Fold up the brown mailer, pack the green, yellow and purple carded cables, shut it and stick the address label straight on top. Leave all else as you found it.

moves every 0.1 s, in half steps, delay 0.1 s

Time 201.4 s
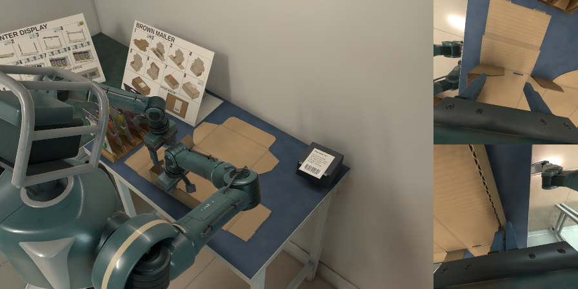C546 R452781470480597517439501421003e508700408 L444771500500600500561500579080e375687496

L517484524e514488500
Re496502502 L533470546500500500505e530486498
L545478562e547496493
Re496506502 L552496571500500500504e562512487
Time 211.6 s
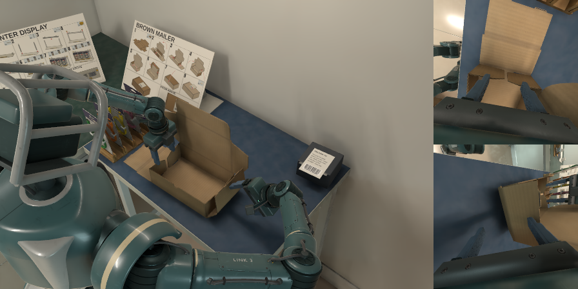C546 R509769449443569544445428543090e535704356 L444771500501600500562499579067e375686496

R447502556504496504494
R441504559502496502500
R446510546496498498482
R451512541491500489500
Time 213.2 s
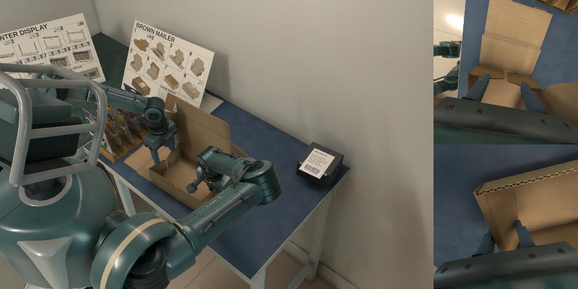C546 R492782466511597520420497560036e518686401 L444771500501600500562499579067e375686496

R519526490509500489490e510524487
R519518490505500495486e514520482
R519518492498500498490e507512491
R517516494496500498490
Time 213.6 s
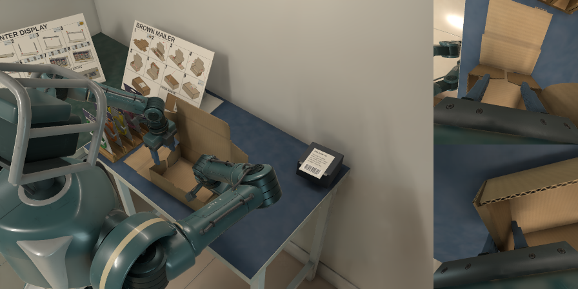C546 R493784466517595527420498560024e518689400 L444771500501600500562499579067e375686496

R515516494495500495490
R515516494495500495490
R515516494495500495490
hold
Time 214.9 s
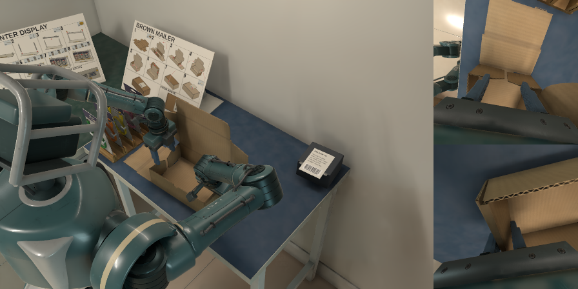C546 R494784466516595526420497560021e519689400 L444771500501600500562499579067e375686496

R513504493
R513502495496500496490
R510498497496500496491
R510498497496500496492
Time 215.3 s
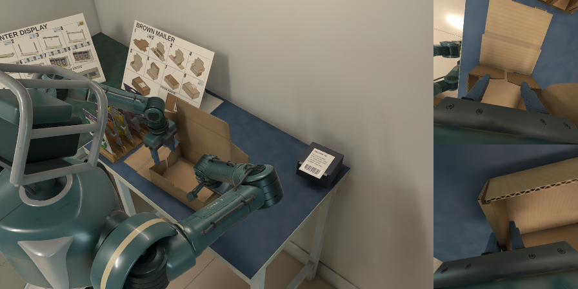C546 R494784465517595526420498560017e519688400 L444771500501600500562499579067e375686496

R508500499498500498493
R506500499498500498494
R504500500498500498495
R504500500500500500495
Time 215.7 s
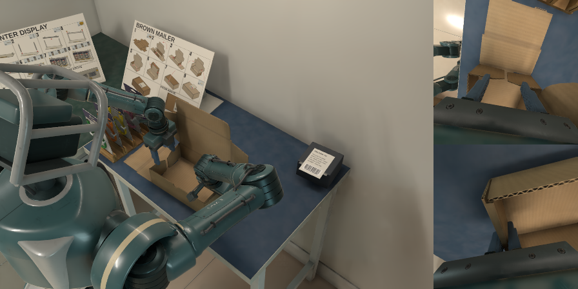C546 R495783465519595525420500560010e519688400 L444771500501600500562499579067e375686496

R504500500500498500495
hold
hold
R505514505511502493507
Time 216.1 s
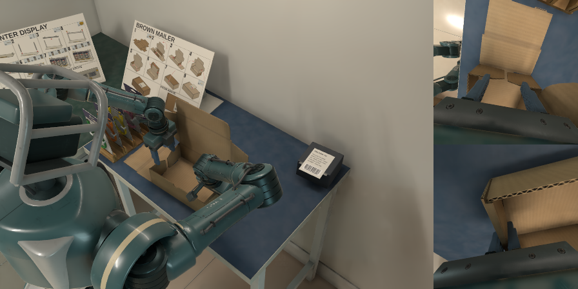C546 R495783465520595524420501561009e518688400 L444771500501600500562499579067e375686496

R507526509522504484500
R507536509524502483500
R505538507520502486500
R502536502513502491500e499544490
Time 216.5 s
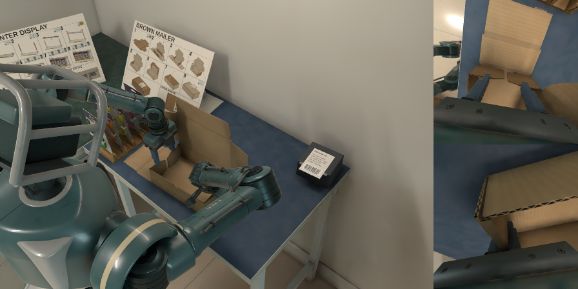C546 R496785466529589535421501562010e518691400 L444771500501600500562499579067e375686496

R500536500e499546488
R500536498502500496500
R500536498501500494500
R502536496
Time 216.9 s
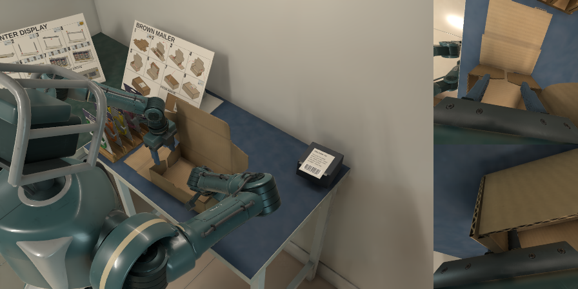C546 R496786467532587538422501562010e518694399 L444771500501600500562499579067e376686496

R502536496501500494510
R502536496501500494509
hold
hold
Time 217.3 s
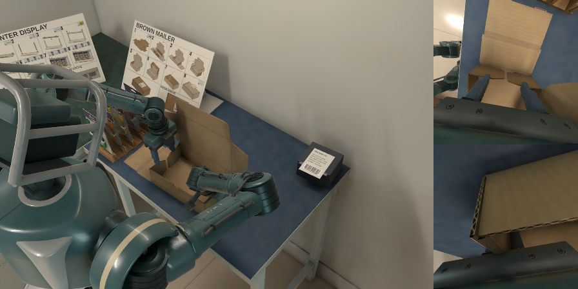C546 R496786467532587537421502562019e518695400 L444771500501600500562499579067e375686496

R502534498503500494503
R504538496501500490500
R505542495499502488500
R505544495
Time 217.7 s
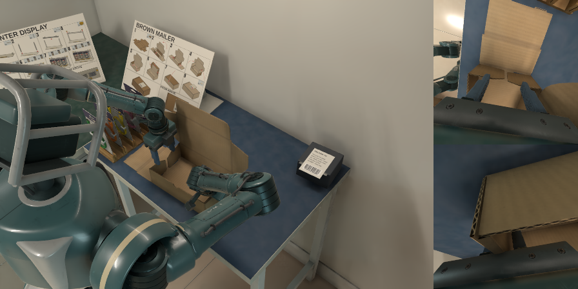C546 R497786466533587536421504562022e517695400 L444771500501600500562499579067e376686496

R502540496503502492494
R502524498505502495500
R500506500508502497494
R500502500508502497500
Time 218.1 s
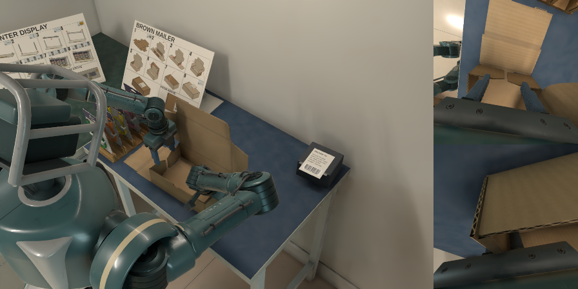C546 R496786466533588536421504562013e518695400 L444771500501600500562499579066e375686496

R500500500506500497494
R500502500504500496500
hold
hold
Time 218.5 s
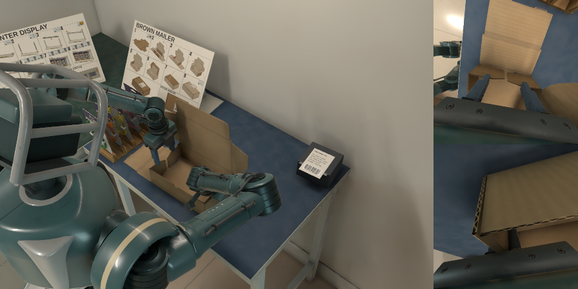C546 R496786466532587538421502562009e518695399 L444771500501600500562499579066e375686496

L496520502500500502500
R502506500
R502508500500502498500
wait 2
L500516500500502502503
L502510500
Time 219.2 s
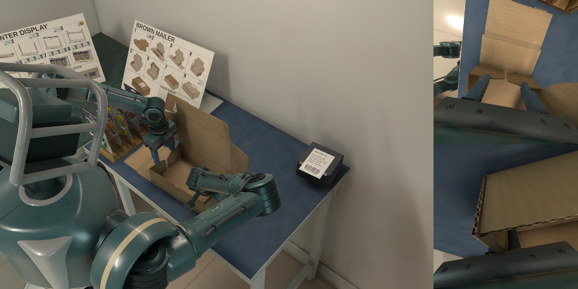C546 R496786466532587538422502562009e518695399 L444771500501600500562499578067e376686496

L502498500
R504508498 L502484500498500500497
R513508495 L500474504500500500497
R525508493500500498500 L495472507500496500493
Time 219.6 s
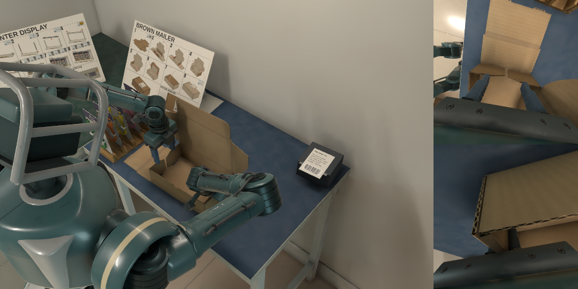C546 R496786466532587538421502562009e519695399 L444769500500600500562500578065e375685496

R548508488e516490484 L496474516500470500500
R567508482 L497476526500444500500
R581508477 L498484538500432500500
R590508474500500498500e537504444 L497494544498430500500e502494498
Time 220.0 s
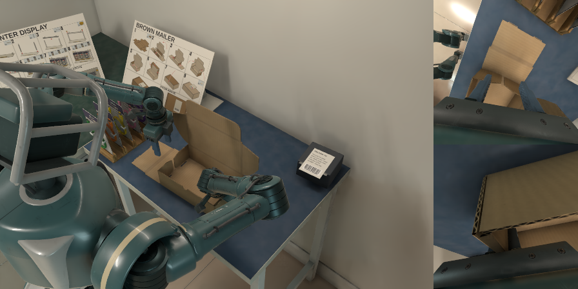C546 R508786463532587538421502561009e524692393 L443763506500600500532500595060e373683497

R596508473e535510440 L497504546498430500500
R596508473500500498500 L497510546500432500500
R587508476 L495522540500432500500
R575508479 L496532532500430500500
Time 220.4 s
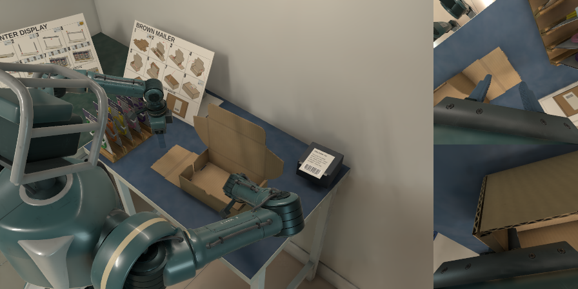C546 R526786458531587538420502561009e530692381 L442765515500600500480500598060e374684497

R556506483 L499544524500430500500
R540506489 L500550518500432500500e520522498
R523506493500500498500 L500552514500432500500
L501550512500436500500
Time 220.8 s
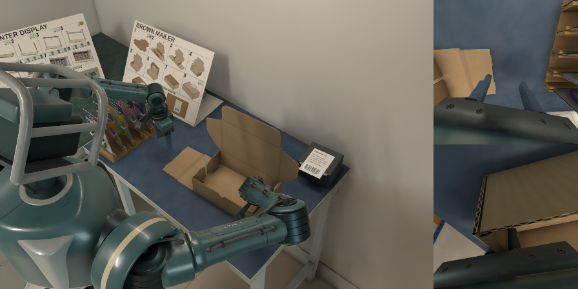C546 R534786456531587538421502561009e532691378 L442774519500600500438500578060e377688496

L501532506500460500500
hold
L500500500
hold
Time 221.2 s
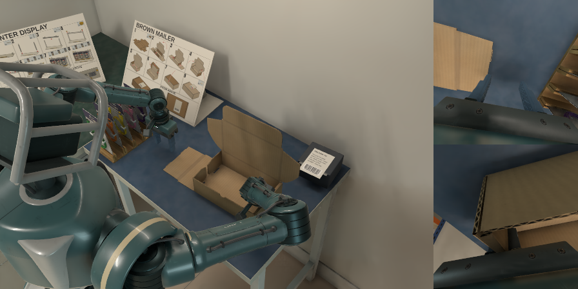C546 R534786455531587538420502561009e532691378 L442779520500600500421500561060e379692496

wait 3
L502500500
hold
hold
L502530504
L503558508
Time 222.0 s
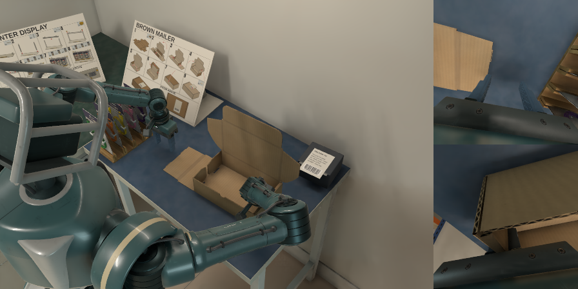C546 R534786455531587538420502561009e532691378 L442779521500600500421500561060e379692496

L506556503
L508536497
L513516489
R506506499 L518508486
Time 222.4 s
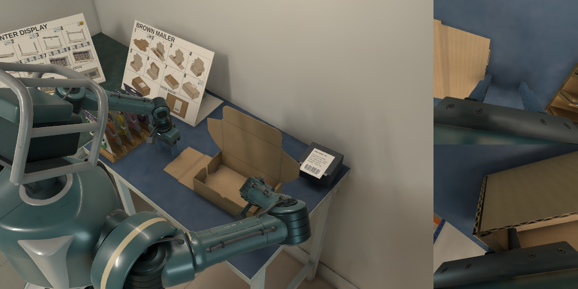C546 R534786455531587538421502561009e532691378 L443789521500600500421500561060e383698494

L518504486496502496500
L513498489493502491500
L511486489488500484500e483492506
L516476488484500478500e473492507
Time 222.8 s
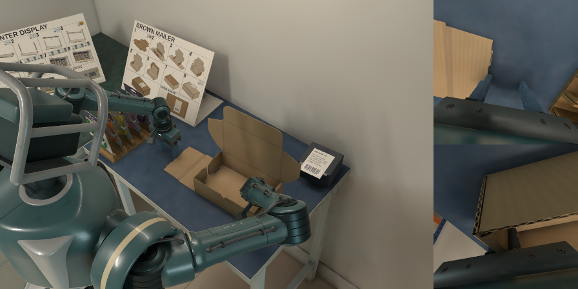C546 R535786455532587538421503561009e532691377 L444788520505600496421506561058e382697494

L520468484479500473500
L525470479475502471500
L534476472475502469500
L540480468475500469510
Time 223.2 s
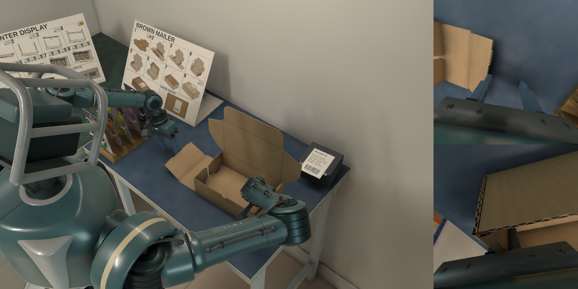C546 R535786455532587538421503561009e532691377 L447782518521596483424527559058e376698495

L540476466475500469500
L536468472475500469517
L538458472477500469500
L546458465477500471514
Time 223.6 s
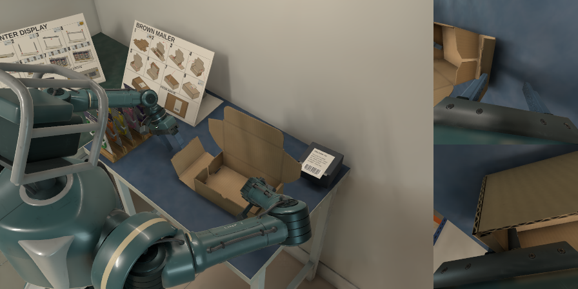C546 R535786455532587538421503561009e532691377 L455775512543584467433554552080e372702494

L556468456479500473500e507514495
L558478456482500478500
L536490472
L513498491496500496500
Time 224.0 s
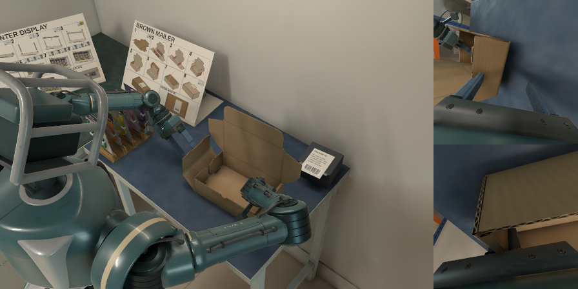C546 R535786455532587538421503561009e532691377 L466769503557570456445572543090e372706493

hold
hold
L531502475498500498500
L562502453496500496494
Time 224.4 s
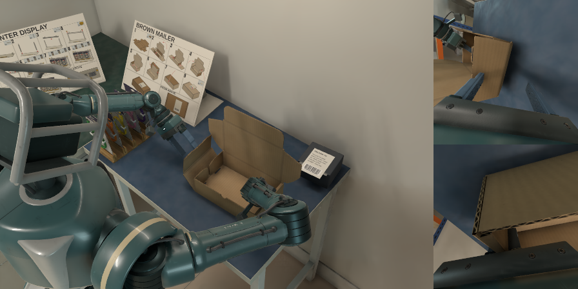C546 R535786455532587538421503561009e532691377 L467768502558569456446573542090e373706492

L567506447498500500500
L558508456504500504486
L551510462509500511500e547486497
L546512465514500518486e554472500
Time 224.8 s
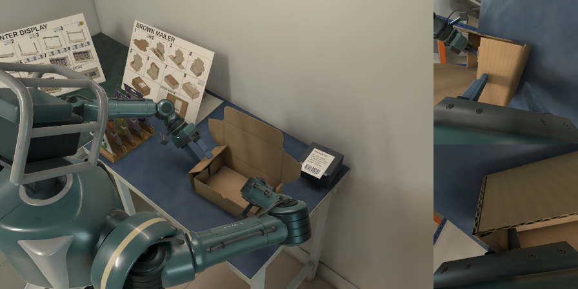C546 R535786455532587538421503561009e532691377 L481769491558569456446573542073e381709491

L533512476519502526500e557460499
L516510488524502533496e559450499
L507512495528500538500
L504516496530500536500
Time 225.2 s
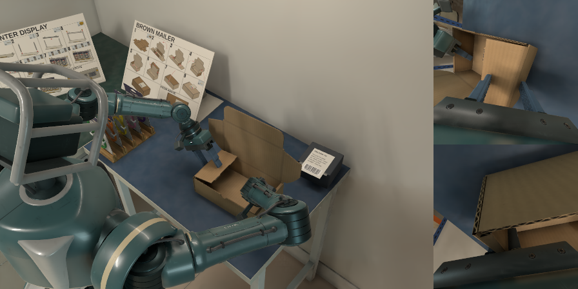C546 R535786455532587538421503561009e532691377 L486771487542585468433553552060e393700491

L504520498533498530500
L506526501537496525492
L505532507542494519500
L503540508543494515487
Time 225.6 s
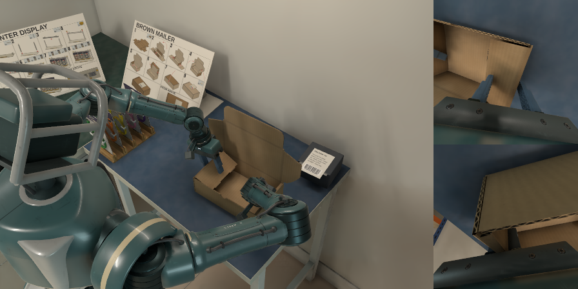C546 R535786455532587538421503561009e532691377 L487775487522597493423522560053e405692488

L499544510539496509500
L499542510532500504490
L492536515520500498490
L486526516513500493492e485516508
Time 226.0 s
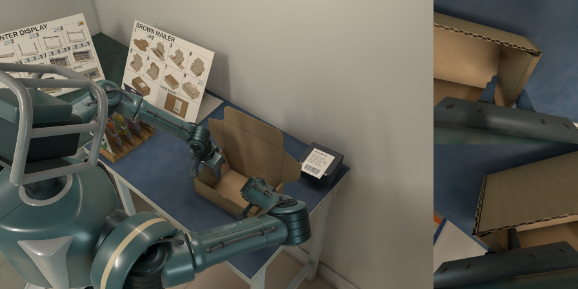C546 R535786455532587538421503561009e532691378 L486783490516597521421500562033e414689483

L488516513507500495500e481512510
L493508507502498498488
hold
L500500502500500500490
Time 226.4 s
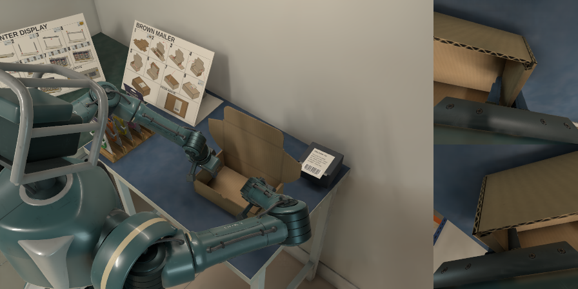C546 R535786455532587538421503561009e532691377 L484786492519595525421500561016e412691484

L500498502
L502494500500500500495
L502494500500500500495
L502494500498500500495
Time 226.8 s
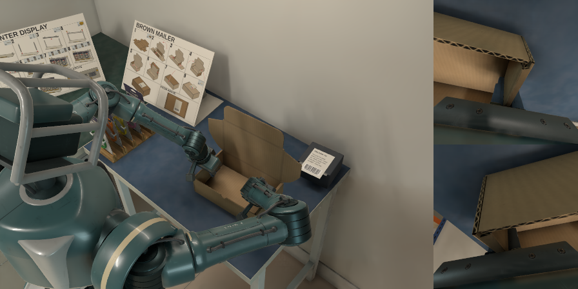C546 R535786455532587538421502561009e532691377 L484785492519595525421499561009e412691484

hold
hold
L502498498
hold
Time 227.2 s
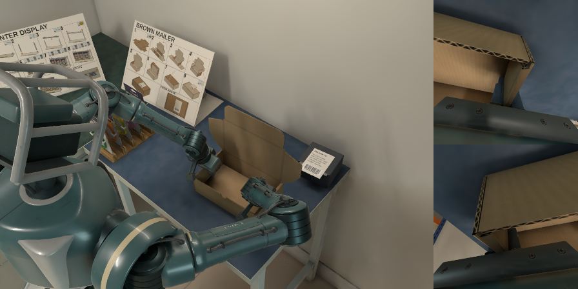C546 R535786455531587538421502561009e532691377 L484785492518595525421498562009e412691484

L502500498498500496507
L505504505509500489500
L507508511518500482500e491510505
L507514511522500481500e487524505
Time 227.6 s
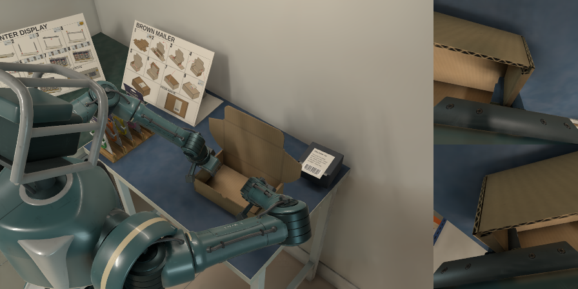C546 R535786455532587538421502561009e532691377 L484785493522593530422499562010e412691484

L507520511522500481500
L505526509514500488500
L503532506
L501532506508500497500
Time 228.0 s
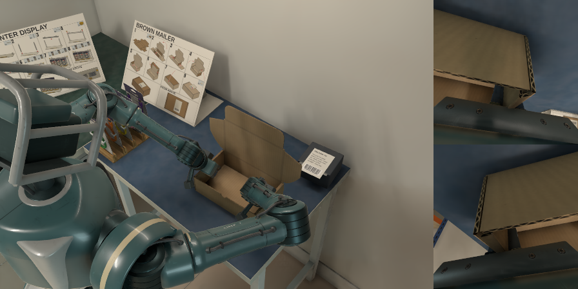C546 R535786455532587538421503561009e532691378 L485786494530587538421500562010e410693485

L499532506
L497532506506500501500
R498506502502498500509 L497532506508500501510
L497532506508500501508
